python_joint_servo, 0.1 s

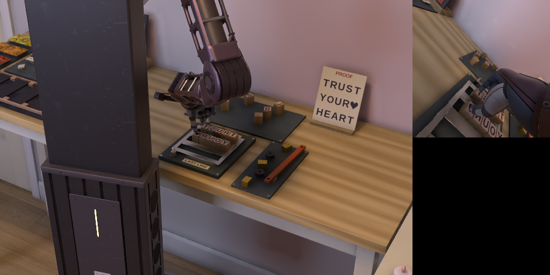R joints -40 30 -30 115 -45 -47 76, 191 -160 885, 8 -2 -100, 99 -14 8, 20, tips 12 17 104, 13 62 106, 6 37 62, -8 34 53, -18 33 49. Torso joints 899. Base. Camera -1359 -616 1858, 81 23 -53, 27 -96 -1
arm.servo_j([-0.707, 0.531, -0.529, 2.011, -0.783, -0.813, 1.330])
arm.gripper.move(0.020)
arm.move_thumb(0.012, 0.017, 0.104)
arm.move_index(0.013, 0.062, 0.106)
arm.move_middle(0.006, 0.037, 0.062)
arm.move_ring(-0.008, 0.034, 0.053)
arm.move_little(-0.018, 0.033, 0.049)
torso.move(0.899)
base.move(0.000, 0.000, 0.000)

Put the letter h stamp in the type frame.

arm.servo_j([-0.563, 0.681, -0.590, 1.956, -0.694, -0.612, 1.238])
arm.gripper.move(0.021)
arm.move_thumb(0.012, 0.016, 0.104)
arm.move_middle(0.006, 0.036, 0.062)
arm.move_ring(-0.008, 0.034, 0.054)
arm.move_little(-0.018, 0.033, 0.050)
